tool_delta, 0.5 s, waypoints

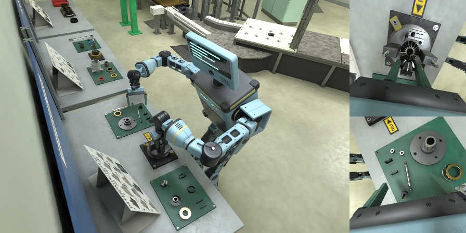R -216 1062 1223, 12 88 -46, -96 -1 -27, 110. L -32 1030 839, -1 100 1, 86 0 51, 38. Base. Camera 1134, 3 69 72, 100 -5 0

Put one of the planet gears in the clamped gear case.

R500500500 L498500514500500500462 B500500500
